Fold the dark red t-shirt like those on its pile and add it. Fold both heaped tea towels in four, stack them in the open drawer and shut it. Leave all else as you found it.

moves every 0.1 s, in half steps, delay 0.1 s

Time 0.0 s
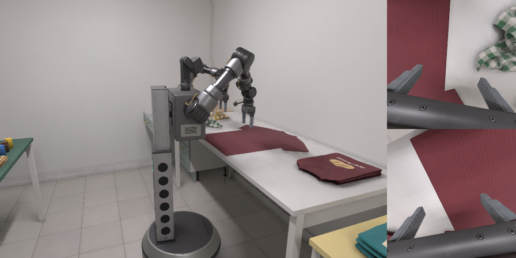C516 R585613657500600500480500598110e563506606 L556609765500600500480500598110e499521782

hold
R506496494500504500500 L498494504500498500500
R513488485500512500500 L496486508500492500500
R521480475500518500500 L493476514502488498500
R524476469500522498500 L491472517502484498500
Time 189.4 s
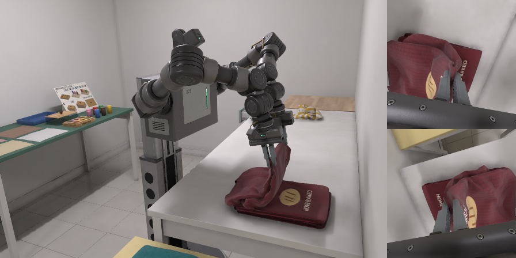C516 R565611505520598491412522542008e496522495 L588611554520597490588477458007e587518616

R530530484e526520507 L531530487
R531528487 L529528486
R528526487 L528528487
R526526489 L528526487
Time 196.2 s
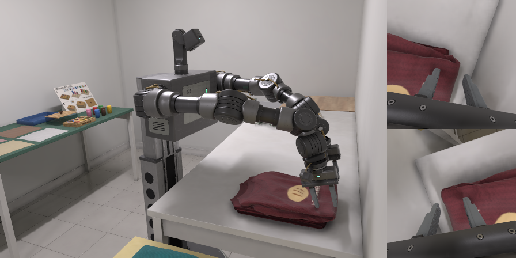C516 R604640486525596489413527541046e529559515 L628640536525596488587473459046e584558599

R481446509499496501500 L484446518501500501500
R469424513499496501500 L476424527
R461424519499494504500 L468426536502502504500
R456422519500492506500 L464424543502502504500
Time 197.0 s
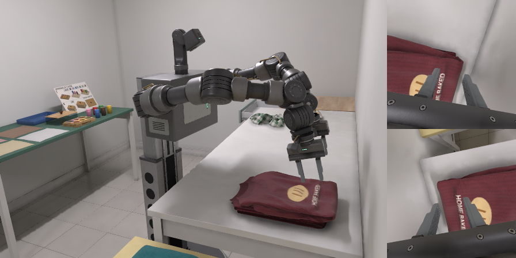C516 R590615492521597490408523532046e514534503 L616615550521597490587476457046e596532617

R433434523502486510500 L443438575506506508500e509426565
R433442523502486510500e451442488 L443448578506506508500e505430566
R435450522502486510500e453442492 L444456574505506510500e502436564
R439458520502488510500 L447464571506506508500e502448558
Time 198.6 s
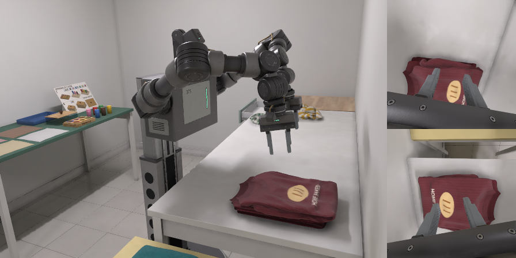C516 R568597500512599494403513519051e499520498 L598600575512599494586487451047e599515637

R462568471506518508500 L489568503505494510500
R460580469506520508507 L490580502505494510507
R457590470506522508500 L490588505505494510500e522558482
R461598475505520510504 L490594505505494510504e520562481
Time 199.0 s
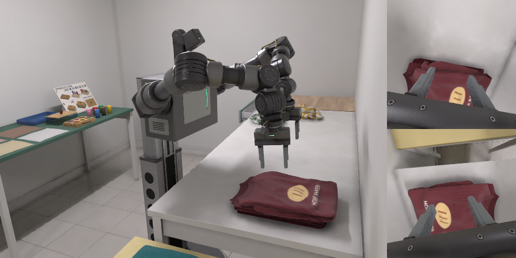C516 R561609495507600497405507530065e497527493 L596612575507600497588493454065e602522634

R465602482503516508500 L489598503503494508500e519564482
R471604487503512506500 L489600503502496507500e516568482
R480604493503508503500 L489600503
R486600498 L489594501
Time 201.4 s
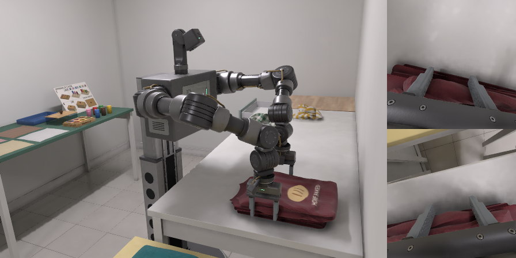C516 R555654497500600500410500543069e502555488 L588654568500600500591500458069e602553618

L495500490
hold
hold
hold
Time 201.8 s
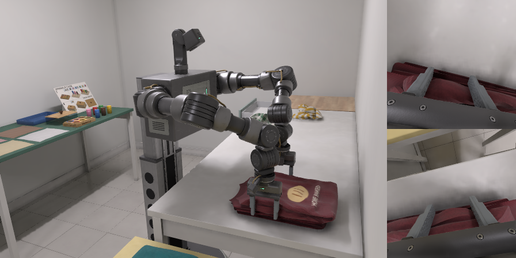C516 R555654498500600500409500542069e502555489 L587654567500600501591500458069e601553617

hold
R490498478 L511496524
R479490457 L521490546
R481472456 L524472548499502499500
R490450475499498499500 L516450530
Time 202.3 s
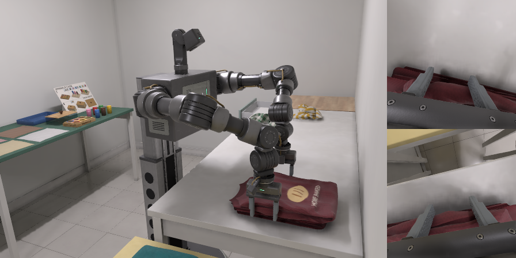C516 R553653493500600500410500543069e499553486 L590653572500600500591500458069e605551623

R499420489497496497500 L511420515498504496500
R502400491497494494500 L510400509498506496500e497422527
R507388495497494494500 L512390511497508494500e493414531
R507392498497492494500 L513394515498508496500e492418536
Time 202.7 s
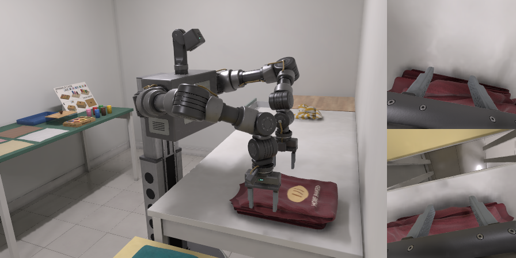C516 R553637490503600499408503540069e494542486 L593637575503600499589497455069e606537629

R511394502497490494500 L518400519500506494500
R514398505497488494500e490432518 L521402519498508493500
R516400509496486496500 L522404517498508493500
R518404513496484496500 L521408519498510493500
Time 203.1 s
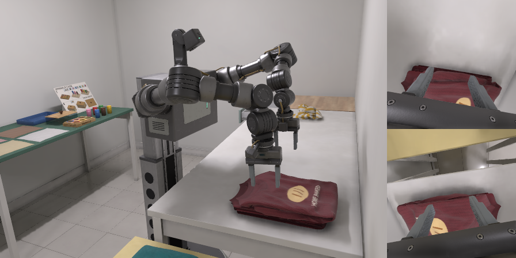C516 R555616491507600497406508533069e491529489 L596617578507600497586492450069e604522637

R518410516497484494500 L519416520500508494500
R521414516497484494500e499440531 L519422517500508494500
R521424516496486496500e501438538 L521432516500508494500
R518436516496488496500e502448534 L518440513498508496500
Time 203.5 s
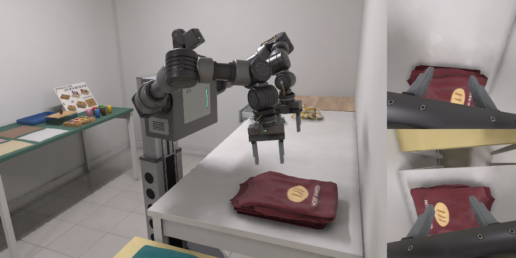C516 R558600493511599495403511524069e490520493 L600602582510599495583489446069e602515643

R511460512497492497500 L512462511498506496500
R504484504
hold
hold
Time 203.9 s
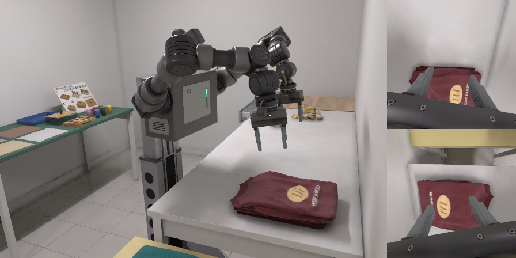C516 R561591496513599494402514517069e491513497 L602593584513599494581486443069e600510647

hold
hold
hold
R497498503 L499500504
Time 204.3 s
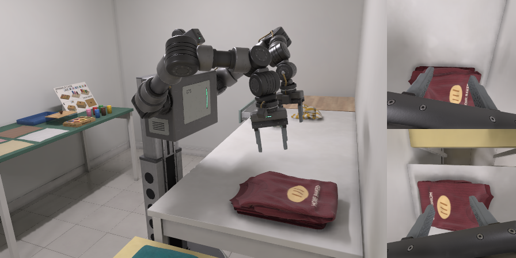C516 R561592495513599494402514517069e491513497 L602594583513599494581486443069e600510647

R499498501
hold
hold
hold
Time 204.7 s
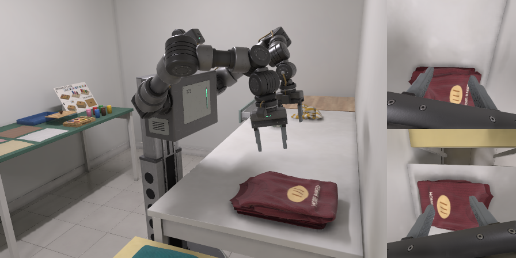C516 R561591496513599494402514517069e491513497 L602594584513599494581486443069e601510647

B499500497
B496500490
B492500478
R496498499 L496498499 B488500465
R491498498 L494496497 B485501452
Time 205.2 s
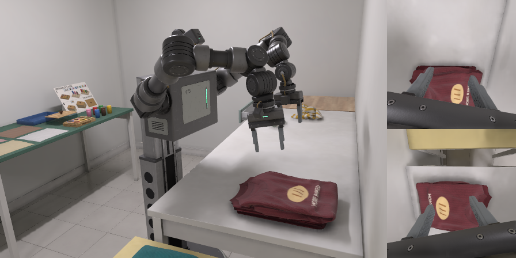C516 R554591494512599493403513521069e481513498 L599594580512599493578486440069e599510642

B482501443
B478501434
R497500500 L497500500 B476502429
B474502423
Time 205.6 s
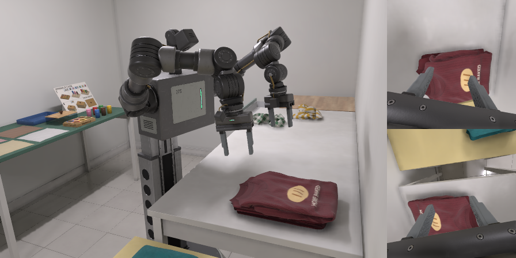C516 R523591487511599492408513537069e450513505 L582594564511599492567486427069e592510625

L496498502 B473502420
B472502420
R499498501 B472502417
B473502420
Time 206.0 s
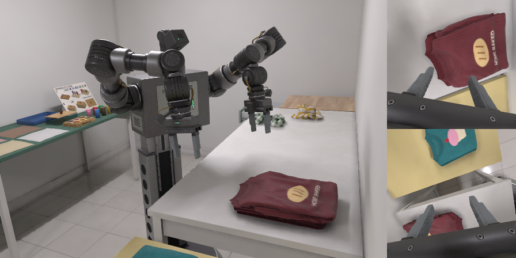C516 R480591487509599489419514557069e413513521 L555594549509599489549486414069e579510605

B474502424
B476502430
R504500501 B479502437
B482501448
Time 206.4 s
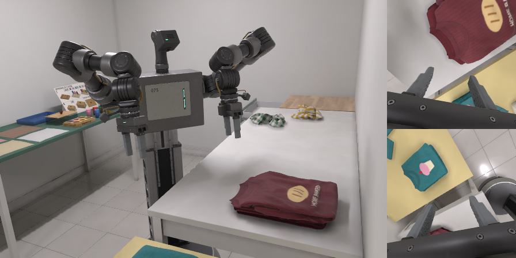C516 R441591496506599487434514573069e384513543 L528594540507599487529486405069e564510590

L506502500 B486501459
B489501469
R506500500 B494501480
R504500498
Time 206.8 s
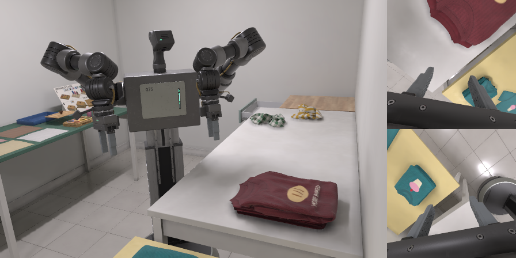C516 R423591504505599487442514580069e374513553 L514594539505599487519486403069e557510586

R506500497 L503500500
hold
hold
hold
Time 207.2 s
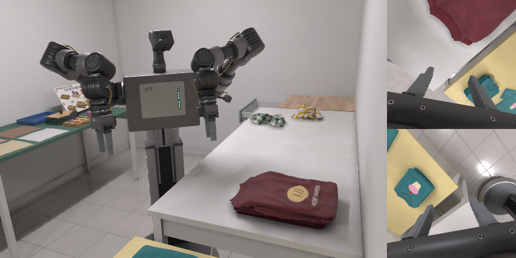C516 R422591504505599487443514581069e373513555 L513594538505599487518486403069e556510585

hold
hold
R500500500
hold
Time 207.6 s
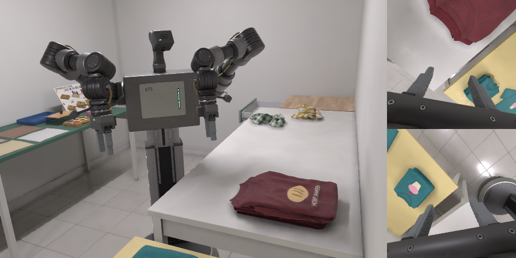C516 R422591504505599487443514581069e373513555 L513594538505599487517486403069e556510585

hold
hold
B500500499
B500500491
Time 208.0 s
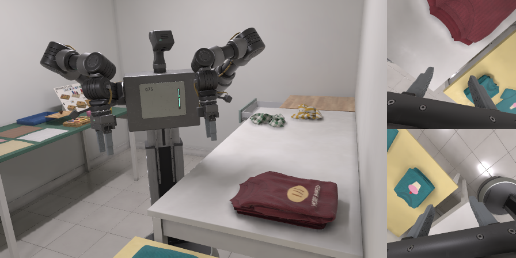C516 R422591504505599487443514581069e373513555 L513594538505599487517486403069e556510585

B500500476
R497500500 B500500459
L493498499 B500500445
R490500502 B500500436
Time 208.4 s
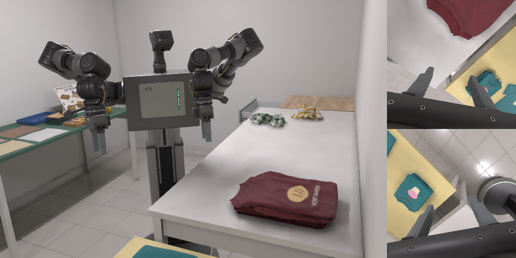C516 R410591507503599486449513585069e362513564 L504594534504599486510486401069e548510575

R493500502 B500500429
L499500501 B500500426
B500500426
B501500433
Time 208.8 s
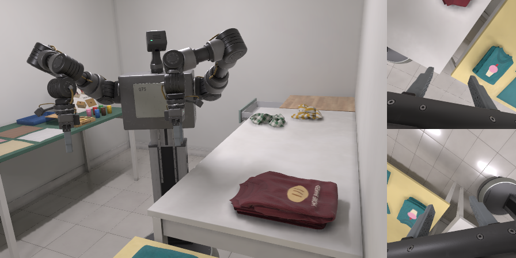C516 R378591520501599486468514594069e343513585 L475594527501599486489486402069e527510558

B501500441
B501500452
L503500500 B500500467
R506498500 L506500500 B500500483
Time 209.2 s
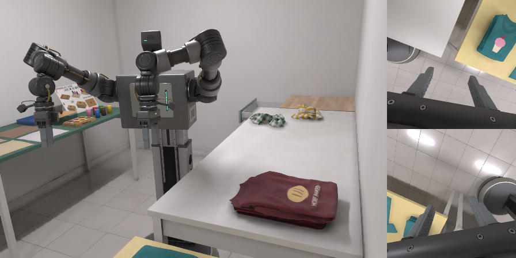C516 R358591533499599486482514597069e335513599 L455594525499599486475486404069e514510549

R507498498
L507500498
hold
hold
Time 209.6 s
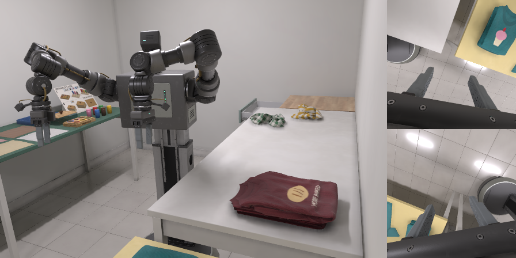C516 R355591536498599486485514598069e333513603 L452594525499599486472486405069e511510548

hold
R499500501
hold
hold
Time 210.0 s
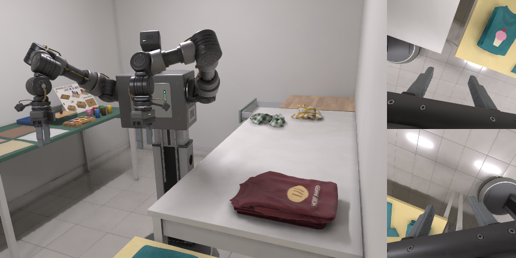C516 R355591536498599486485514598069e333513602 L452594525499599486472486405069e511510547

hold
hold
hold
B498500500
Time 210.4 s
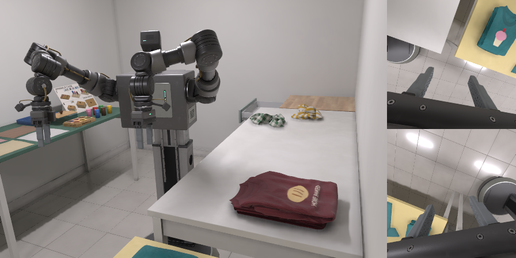C516 R355591536498599486485514598069e333513602 L452594525499599486472486405069e511510548

B492500500
B483500500
B475500501
B467500502
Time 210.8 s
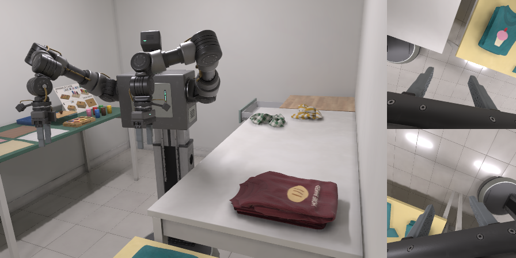C516 R355592538498599486485513598069e334513606 L452594527499599486472486405069e512510550

B460500503
B453500503
B448500502
B442500501
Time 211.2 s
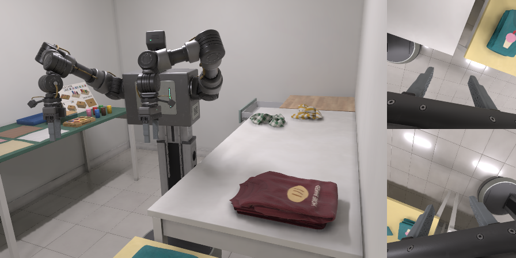C516 R361591556498599486485513598069e340513626 L457594546499599486472486405069e518510571

B437500500
B432500500
B429499500
B427499500
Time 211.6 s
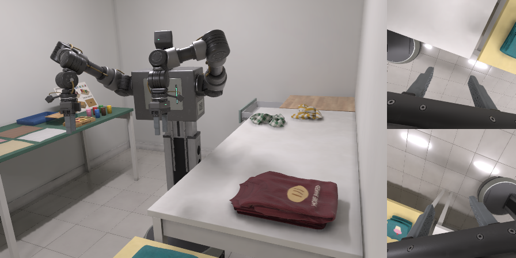C516 R368591582498599486485514598069e348513652 L465594571499599486472486405069e526510597

B425500499
B424500497
B425500499
B425500500
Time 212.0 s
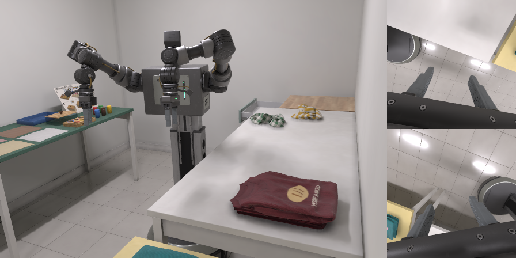C516 R377591612498599486485514598069e357513682 L474594601498599486472486405069e535510627

B428500499
B431500499
B436500500
B440500500
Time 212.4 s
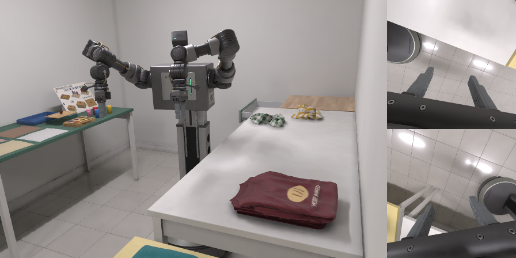C516 R385591641498599486485514598069e365513710 L482593629498599486472486405069e543510654

B444500499
B450500499
B457500499
B463500500
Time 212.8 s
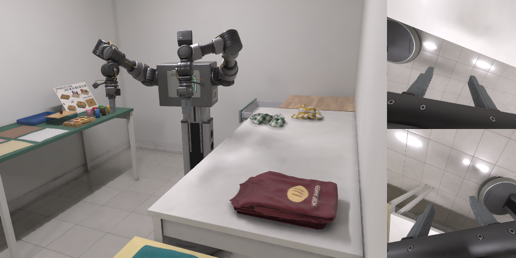C516 R391591660498599486486514598069e370513726 L488593649498599486471486405069e547510670

B471500500
B479500500
B487500500
hold
